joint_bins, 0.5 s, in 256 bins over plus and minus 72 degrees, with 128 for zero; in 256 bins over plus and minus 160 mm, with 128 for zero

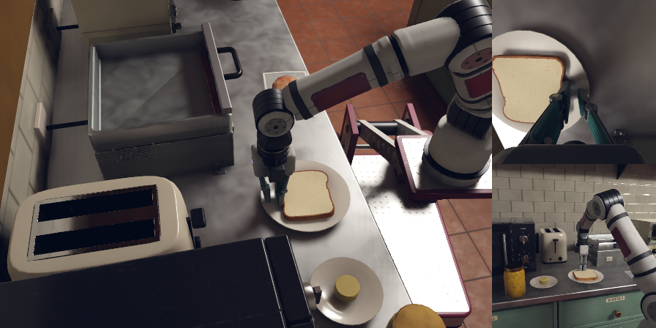R joints 45 32 -34 92 21 64 -92, 461 -496 35, 0 4 -100, 13 -99 -4, 14. Torso joints 426. Camera 1100 -552 881, -65 0 -76, 0 100 -1

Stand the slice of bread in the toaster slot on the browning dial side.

122 121 126 141 125 113 130 70 128
